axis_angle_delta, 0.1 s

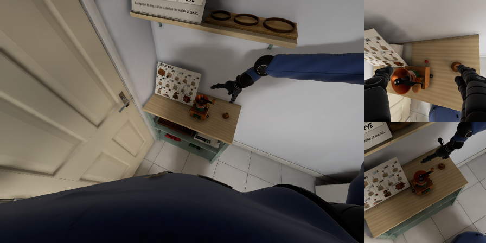R 794 -206 268, 42 23 -88, -28 -89 -36, 152, tips 0 -89 177, 15 87 179, -15 87 179. Base. Camera 125 1 931, 51 7 -86, 13 -99 0

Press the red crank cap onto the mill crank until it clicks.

position: 0.7 -0.2 -0.4; rotation: 0.48 -0.26 -0.84 3.2; gripper: 13.3; thumb: 0.0 1.2 0.0; index: 0.0 -1.1 -0.1; middle: 0.0 -1.1 -0.1
base: 0.0 0.0 0.0
